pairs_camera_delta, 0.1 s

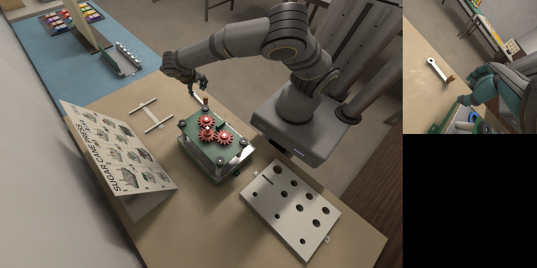R -19 -179 764, 1 55 84, 71 -59 38, 41, tips 12 13 105, 18 66 106, 4 66 105. Base. Camera 718, -1 -55 -83

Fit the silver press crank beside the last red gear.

position x=+13 y=-27 z=+77 rotation rx=+0.0 ry=+3.6 rz=+5.4 grip=-1 thumb thumb_x=+0 thumb_y=+0 thumb_z=+0 index index_x=+0 index_y=-1 index_z=+0 middle middle_x=+0 middle_y=+0 middle_z=+0 | base forward=+0 left=+0 turn_left=+0.0
